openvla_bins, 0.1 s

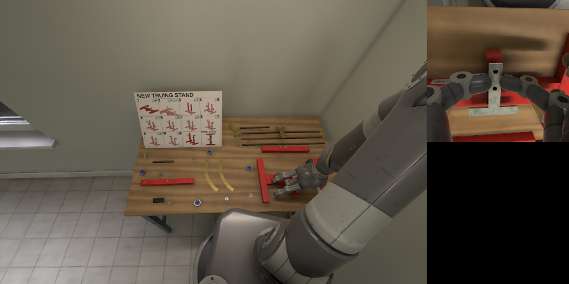R 376 205 825, -10 56 83, -100 -6 -8, 9, tips 0 -20 158, 30 95 176, 0 12 161, -30 95 176. Base. Camera 860, 0 -55 -83

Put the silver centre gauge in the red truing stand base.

128 129 129 128 127 129 0 128 128 128 128 128 128 128 128 128 128 128 128 128 128 128
